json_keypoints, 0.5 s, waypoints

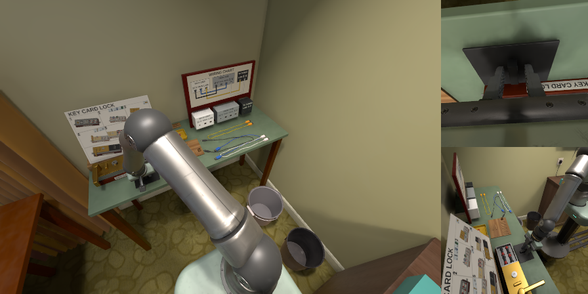R 623 226 804, 43 0 -90, 0 100 0, 30. Camera 4 112 1532, 62 -32 -72, -47 -88 0
{"arm": {"points": [572.1, 225.9, 912.9, 623.4, 200.7, 804.5, 623.5, 251.0, 804.5]}}

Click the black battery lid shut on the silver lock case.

{"arm": {"points": [572.3, 226.2, 923.1, 623.6, 216.0, 814.6, 623.7, 236.3, 814.6]}}
